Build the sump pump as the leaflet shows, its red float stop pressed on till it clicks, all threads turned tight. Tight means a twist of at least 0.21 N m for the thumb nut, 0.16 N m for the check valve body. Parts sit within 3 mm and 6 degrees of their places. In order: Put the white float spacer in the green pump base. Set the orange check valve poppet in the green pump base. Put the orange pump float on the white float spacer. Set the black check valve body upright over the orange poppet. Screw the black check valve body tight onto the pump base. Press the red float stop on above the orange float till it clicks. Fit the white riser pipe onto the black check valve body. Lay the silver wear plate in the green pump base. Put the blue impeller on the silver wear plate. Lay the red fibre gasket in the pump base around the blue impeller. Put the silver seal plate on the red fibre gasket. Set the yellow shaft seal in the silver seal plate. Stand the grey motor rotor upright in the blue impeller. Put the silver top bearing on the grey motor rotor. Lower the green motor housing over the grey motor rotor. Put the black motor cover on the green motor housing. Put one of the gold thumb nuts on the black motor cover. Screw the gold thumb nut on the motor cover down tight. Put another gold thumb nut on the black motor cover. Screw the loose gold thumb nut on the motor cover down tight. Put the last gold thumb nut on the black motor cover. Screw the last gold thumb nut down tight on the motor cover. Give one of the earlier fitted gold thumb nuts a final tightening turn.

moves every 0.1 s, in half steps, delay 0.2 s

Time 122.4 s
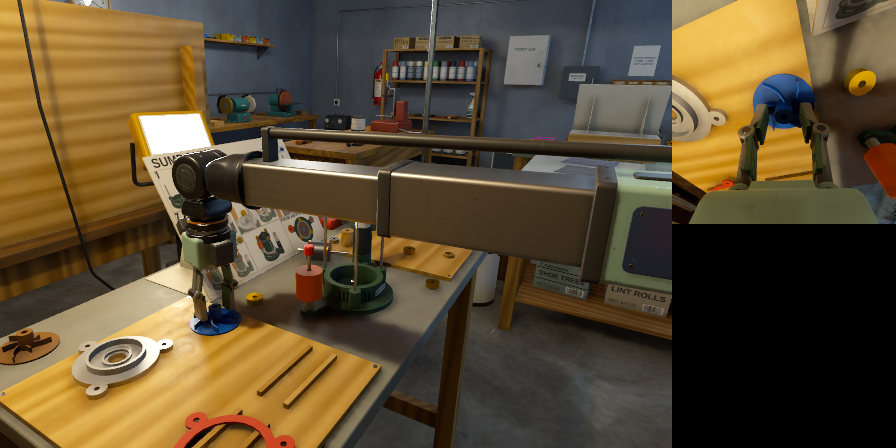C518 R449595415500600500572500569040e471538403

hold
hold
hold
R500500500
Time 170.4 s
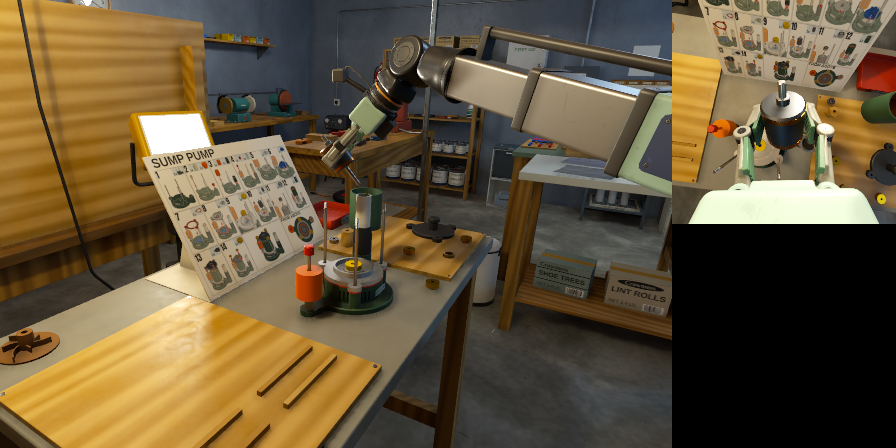C518 R501539464439573530536493593047e550502427

R522516451516508545500
R524524453516510545500
R524542453516510545500
R524560455516508545500
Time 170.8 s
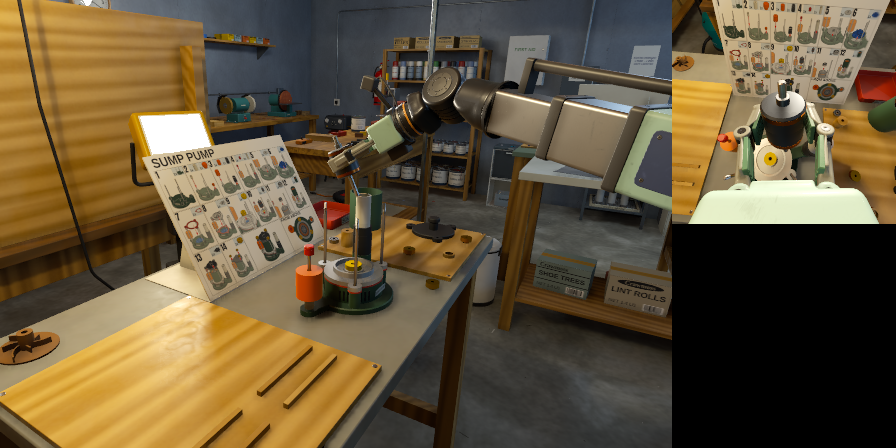C518 R505541455422548540543495590047e564519410

R522584461514508538500
R520600470510508530500
R515600481505506519500
R509588489
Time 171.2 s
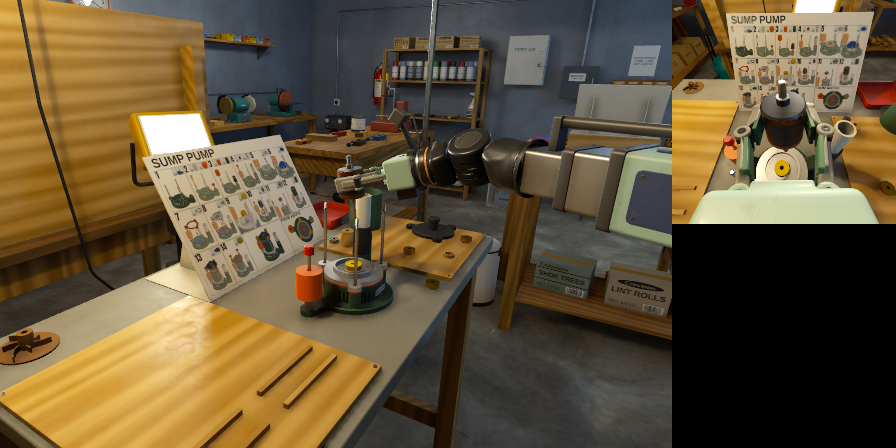C518 R508550448415526547548498588047e570535401

R504556495
R501528496
hold
hold
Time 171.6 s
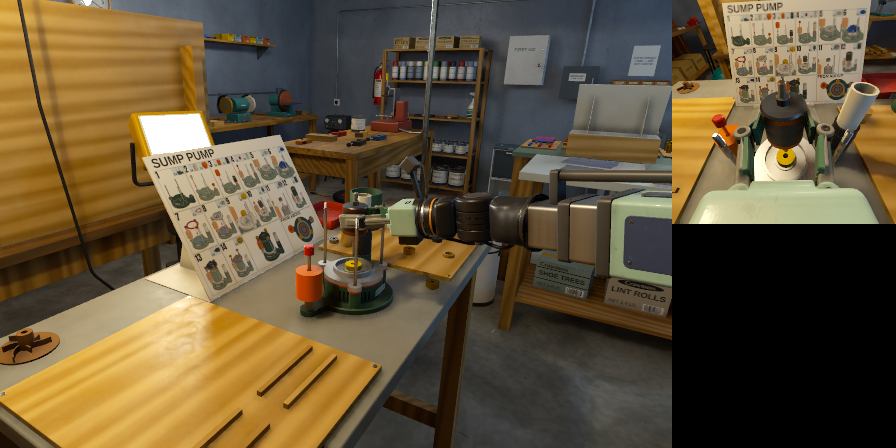C518 R509566446415518550550500586047e572551397

hold
R500496500502500501500
hold
R500498500
R501504498
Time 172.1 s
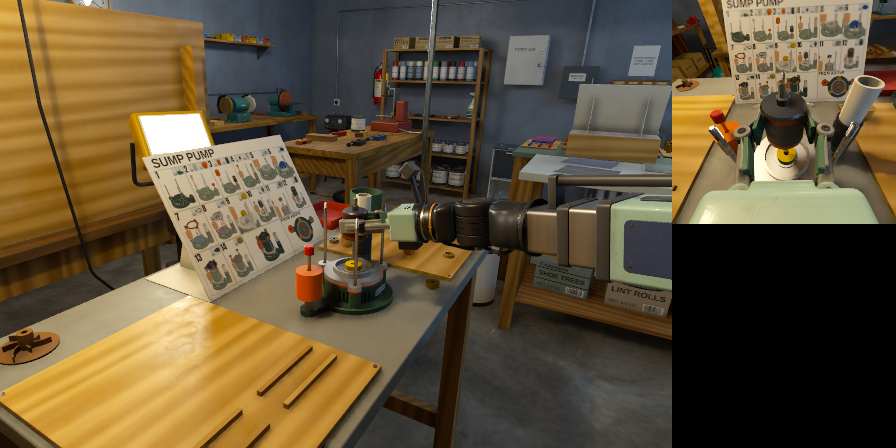C518 R509567446415518549550500586047e572552397

R500508500
R500510500
R500510500
R500510500
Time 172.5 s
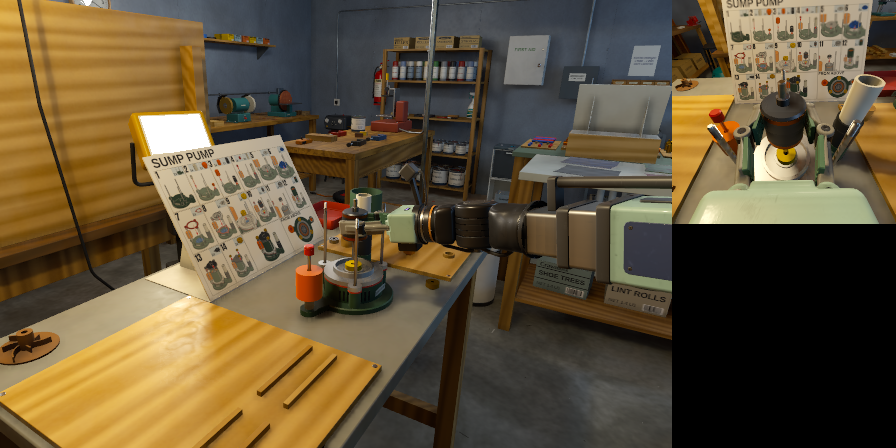C518 R509568446415517550550500586047e572553397

R501512498
R501512498
R501512498
R501512498
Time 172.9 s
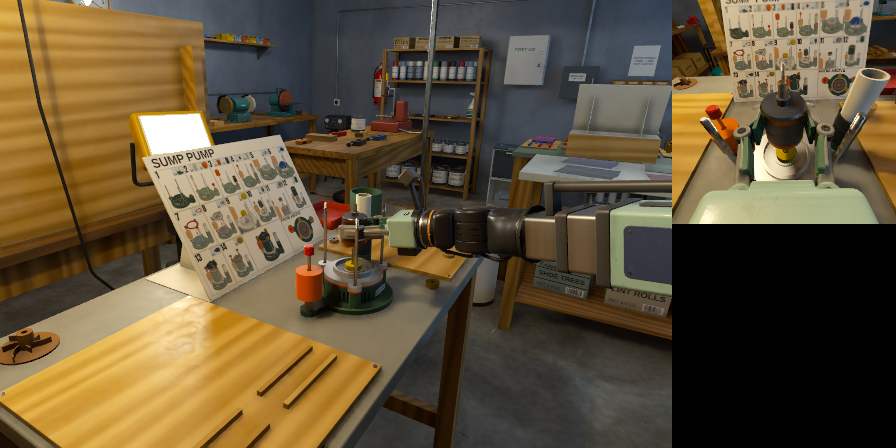C518 R509570446415517550550500586047e572555397

R503512500
R503512500
R501512498
R501512498
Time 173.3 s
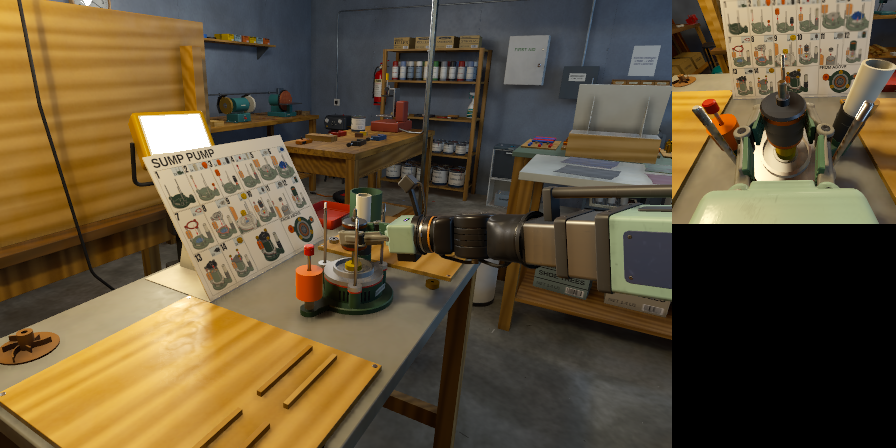C518 R509573446415517550550500586047e572557397

R501512498
R501512498
R500512500
R500510500
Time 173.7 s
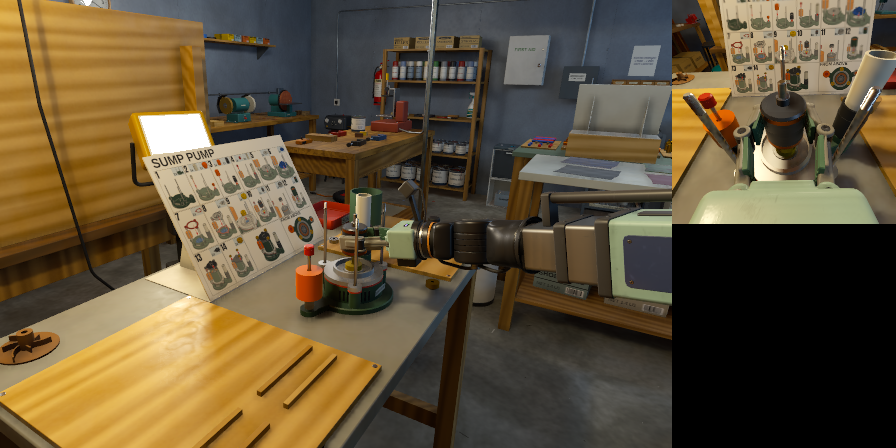C518 R510575446415517550550500586047e572559397

R500510500
R501512498
hold
R501504498
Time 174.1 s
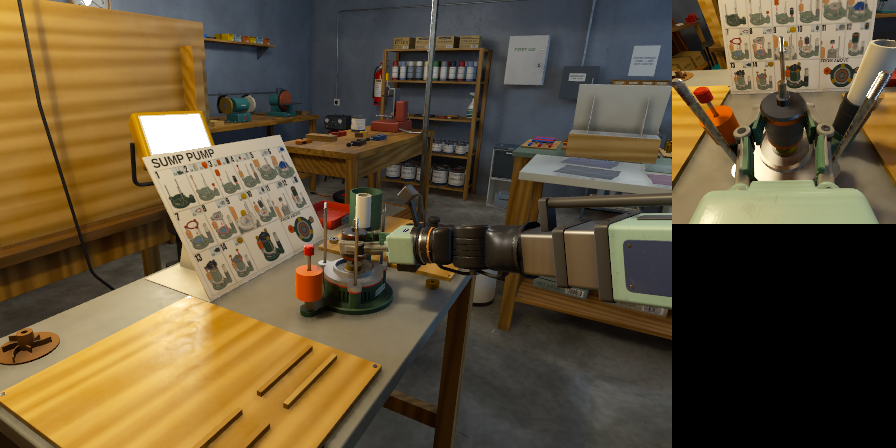C518 R509578446415517550550500586047e572561398

hold
hold
R500502500500500500510
hold
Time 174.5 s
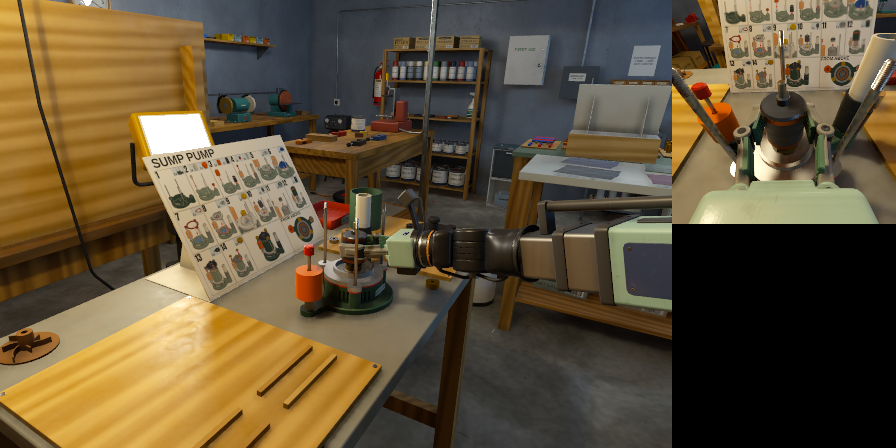C518 R510579446415517550550500586047e572562398

hold
hold
hold
hold
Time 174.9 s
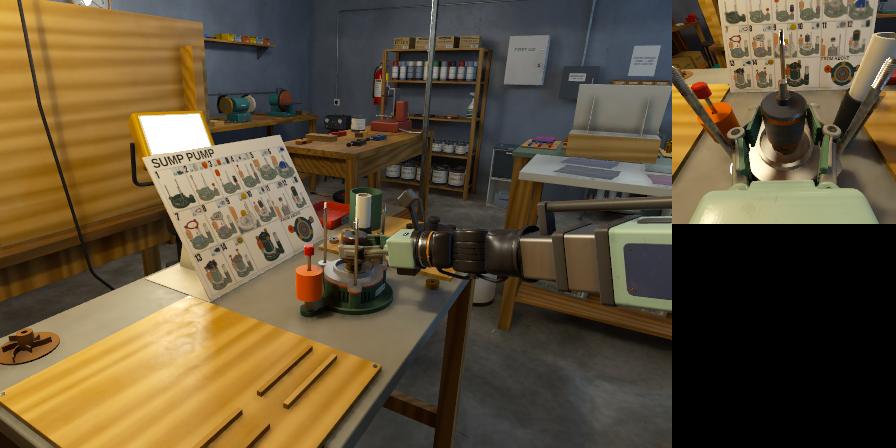C518 R510579445415517550550500586057e572562398

hold
hold
hold
hold
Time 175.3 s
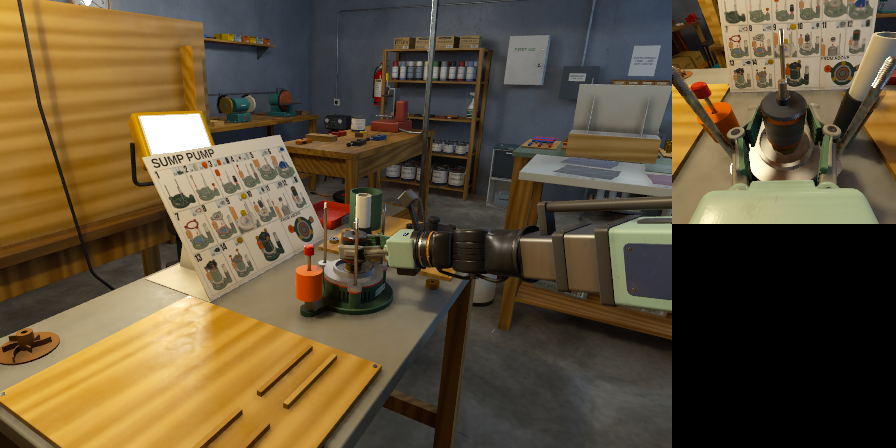C518 R510579446415517550550500586057e572562398

R500462500
R500422500
R501386498
R502372501
R498380516495500494500
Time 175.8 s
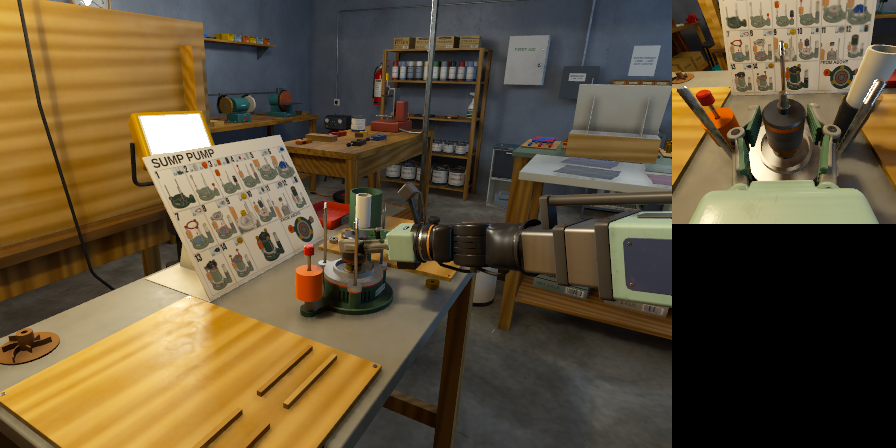C518 R509574446415517549550500587057e572558397

R494396531491500485485
R490430553484500475500
R490460568480500467500
R489488580476502462500
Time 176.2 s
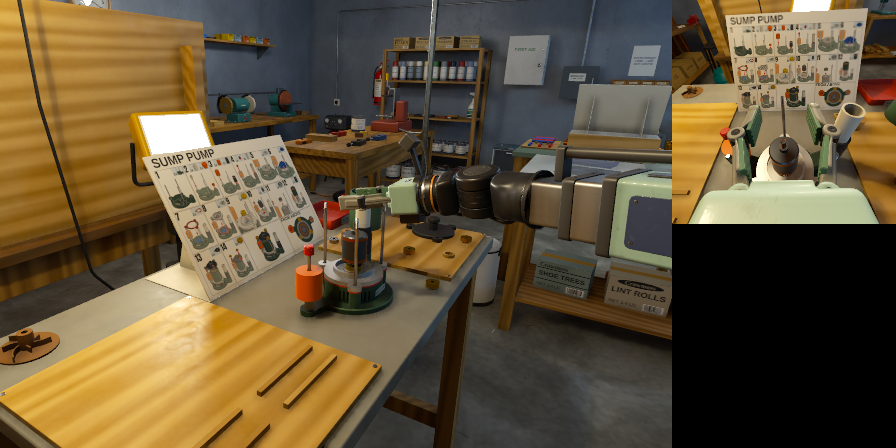C518 R509552448416524548550500587055e570535402

R491502584476502459500
R489508583476502459500
R491510581476502459500
R491512581476502459500
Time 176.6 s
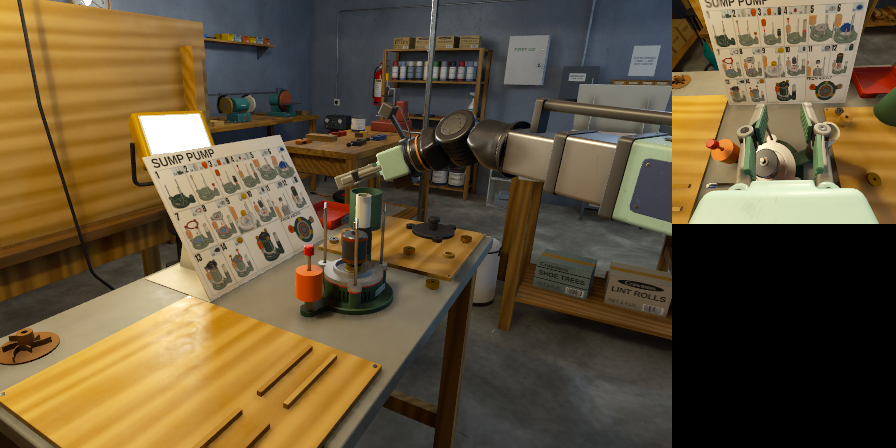C518 R507549460422545544550500587042e565525413

R491512581476502459500
R491512581477502457500
R489510580477502457500
R489512580474500458500
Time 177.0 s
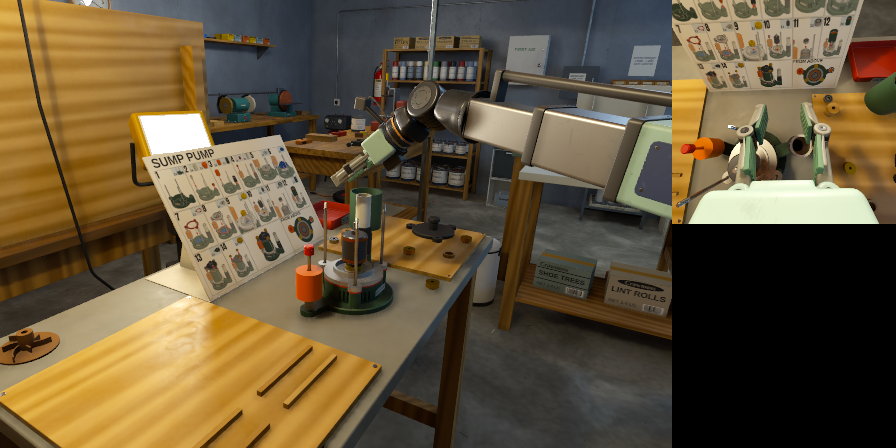C518 R505551473436568537551501586042e555516431

R489512580474500458500
R491516581474500458500
R489520580476500459500
R489532580476502459500
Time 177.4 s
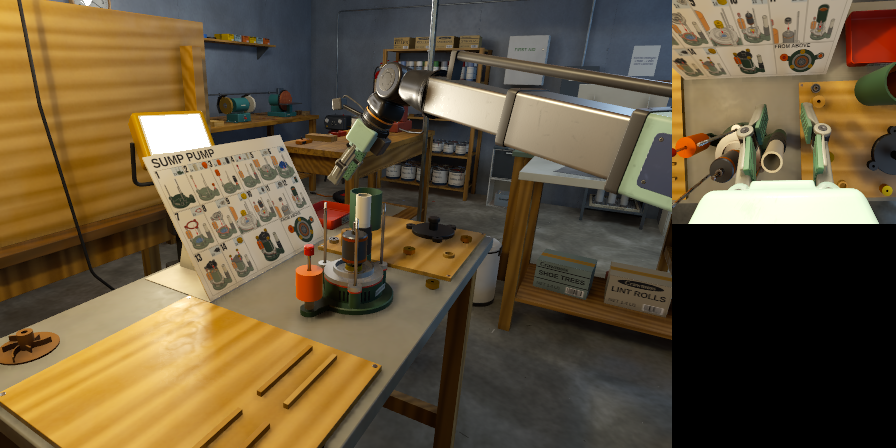C518 R504553487456586526551500586042e542508452

R489546580476502459500
R490570575478500460500
R489594570478500463500
R492616557483500469500
